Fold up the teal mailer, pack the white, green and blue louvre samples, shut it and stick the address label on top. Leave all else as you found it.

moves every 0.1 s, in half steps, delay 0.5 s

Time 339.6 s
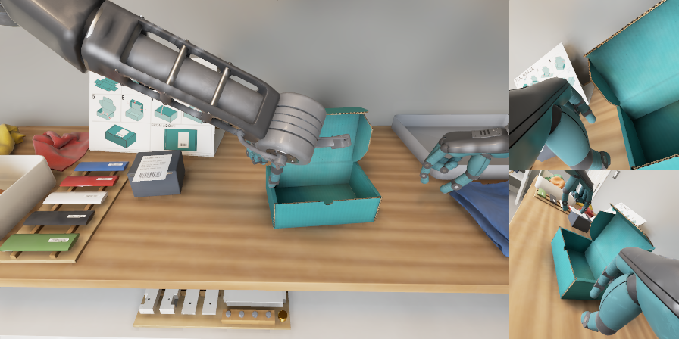C533 R590583366477596513416474548009t515530624i516564624m507543573r490540565e659473392 L506577370494596525525526407029t515484624i515423625m506457574r490460566e436491337

hold
L503502499
hold
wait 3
B500500507
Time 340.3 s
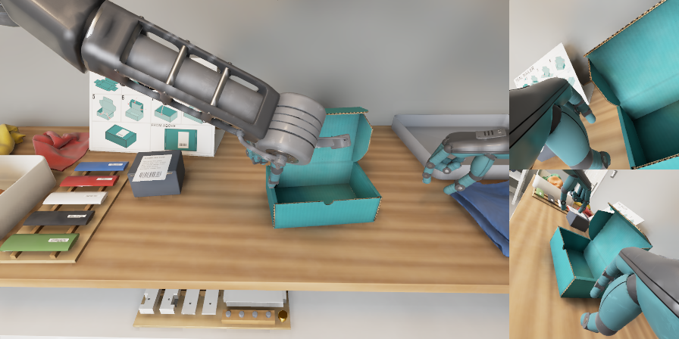C533 R590583366477597513416474548014t515527624i515567625m507543574r490540566e659473392 L506577370494596525525526407029t515484624i515423625m506457574r490460566e437491337

B500500522
B500500539
B500500554
B500500564
B500500568
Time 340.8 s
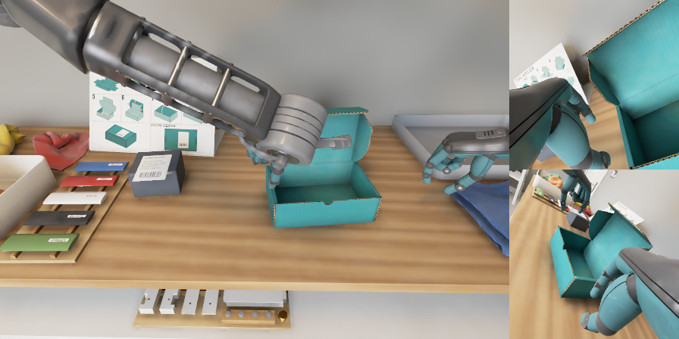C533 R590583366477597513416474548014t515527624i515567625m507543574r490540566e659473393 L506578370494596525525526407029t515484624i515423625m506457574r490460566e437491336

B500500565
B500500557
B500500544
B500500528
